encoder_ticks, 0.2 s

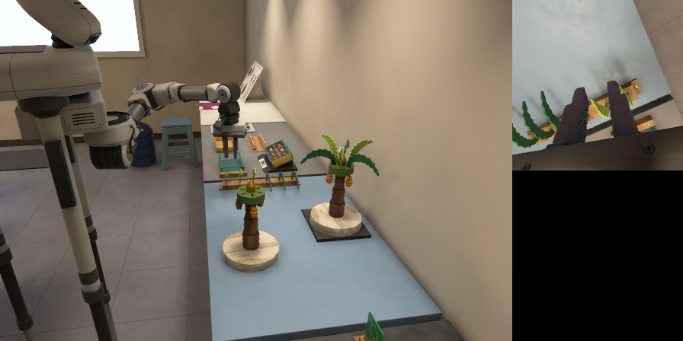R joints -67 102 75 121 72 96 67, 633 27 194, 1 -1 -100, -83 55 -1, 22. Torso joints 581. Base. Camera 204 -1087 674, 39 82 -41, 90 -43 0
1285,3209,2896,3426,2864,3137,2808,22,581,0,0,2048

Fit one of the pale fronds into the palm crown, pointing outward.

1220,3186,2936,3396,2906,3131,2811,22,581,0,0,2048
